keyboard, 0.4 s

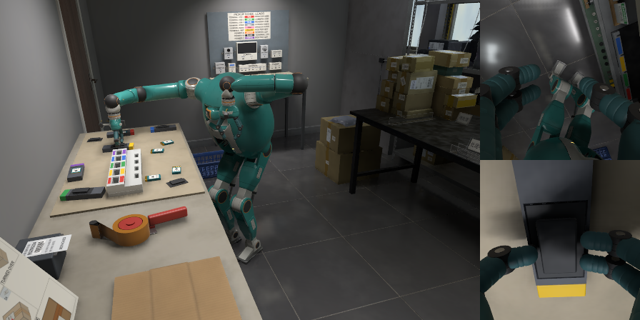R -663 605 1719, -1 100 -1, -20 1 98, 37, tips 0 -28 128, 12 26 130, -12 25 129. L -63 500 1497, 0 100 0, -98 0 18, 38, tips 0 28 145, 12 -27 146, -12 -27 146. Base. Camera 637, -1 38 92, 100 3 0

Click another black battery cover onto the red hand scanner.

R> a30 r26 w24 z2 index 0 1 1 middle 0 2 1
